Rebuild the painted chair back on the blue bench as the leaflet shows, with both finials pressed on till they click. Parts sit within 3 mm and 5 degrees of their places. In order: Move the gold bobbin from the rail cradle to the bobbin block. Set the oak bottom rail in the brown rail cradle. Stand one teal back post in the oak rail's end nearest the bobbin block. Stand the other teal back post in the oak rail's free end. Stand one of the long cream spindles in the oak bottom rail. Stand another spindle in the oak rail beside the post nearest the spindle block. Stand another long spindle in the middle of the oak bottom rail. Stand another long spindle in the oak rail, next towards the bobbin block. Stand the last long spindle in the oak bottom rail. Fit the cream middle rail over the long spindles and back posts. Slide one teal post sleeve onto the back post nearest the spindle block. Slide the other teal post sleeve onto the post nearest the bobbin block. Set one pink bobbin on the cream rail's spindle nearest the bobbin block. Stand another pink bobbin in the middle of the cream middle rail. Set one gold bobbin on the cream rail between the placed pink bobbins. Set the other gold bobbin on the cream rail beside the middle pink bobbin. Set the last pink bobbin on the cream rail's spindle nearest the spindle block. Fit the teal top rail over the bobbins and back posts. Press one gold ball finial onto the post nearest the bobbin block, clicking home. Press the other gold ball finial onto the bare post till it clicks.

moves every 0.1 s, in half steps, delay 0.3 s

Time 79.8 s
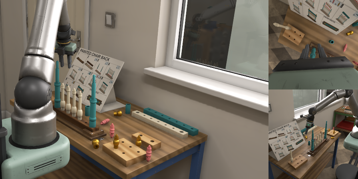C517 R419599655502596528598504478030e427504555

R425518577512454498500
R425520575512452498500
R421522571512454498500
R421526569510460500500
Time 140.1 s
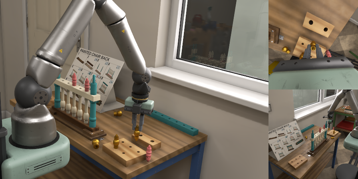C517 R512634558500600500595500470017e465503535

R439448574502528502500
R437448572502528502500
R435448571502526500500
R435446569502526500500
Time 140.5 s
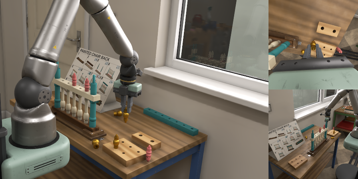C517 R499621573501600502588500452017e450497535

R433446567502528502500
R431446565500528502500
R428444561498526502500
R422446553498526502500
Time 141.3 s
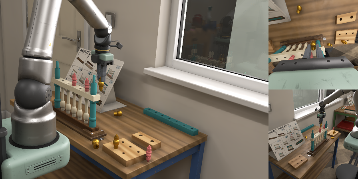C517 R468597602501600501561501421017e433493532

R438510488500508500500
R466516489
R490512496
R500508500
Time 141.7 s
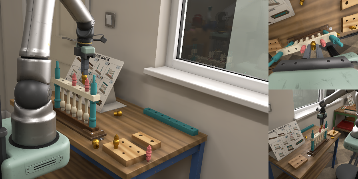C517 R449593604501600500550500414017e427491528

hold
hold
hold
R502502500
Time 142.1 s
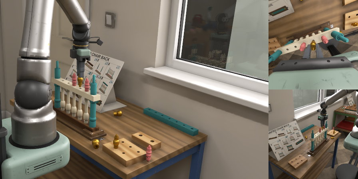C517 R447596603500600500550500413017e427491527

R502506502
R502510502500500498500
R502510502
R500510500
R500510498
R500510500
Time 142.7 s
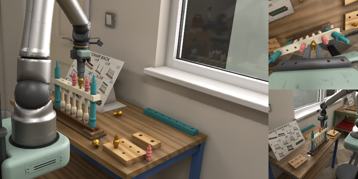C517 R447597603501600500550500413017e427491528

R500510500
R500508500
R500504500
hold
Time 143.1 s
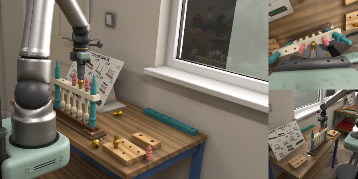C517 R447599603501600500550500413017e427491529

hold
R500502500500502500510
R500502500500502500509
hold
hold
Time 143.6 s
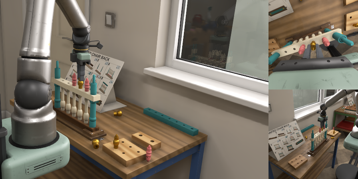C517 R447600603501600500550500413017e427491530

R500494500
R500486500
R500472498
R500460498
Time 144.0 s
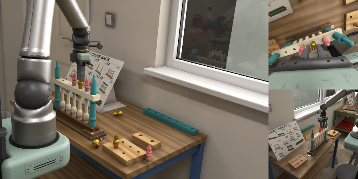C517 R447600603501600500549500413026e427492530

R501456480500496502503
R502462452500488502500
R509474422498476504500
R520494405494464506500
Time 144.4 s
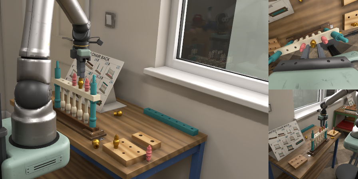C517 R447595603501600500549500413026e427491527

R534514401492454508500
R546532406490450508500
R555546418488450508500
R563554428488448506500
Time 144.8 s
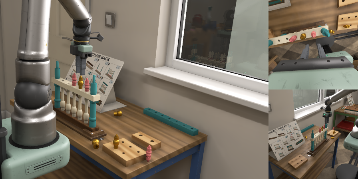C517 R449589587498600499564500423029e427488512

R569558435490448506500
R571560437490448504500
R572562443490448502500
R574560445490446502500
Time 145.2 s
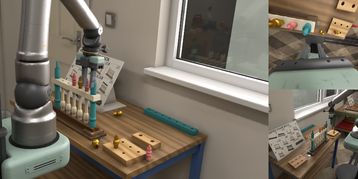C517 R461598569495599489588500453029e429488510

R576562445490446500500e530518561
R574564447490448500500
R566566455492456498500
R553566464494470498500
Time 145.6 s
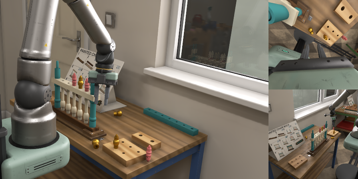C517 R477612555498598480600500490029e434490521

R533556477496482498500
R514536491
R502518498
hold
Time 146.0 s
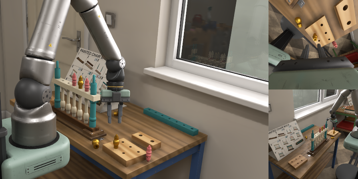C517 R491626545505597475598501522029e443495534

hold
hold
R500510500
R500520500
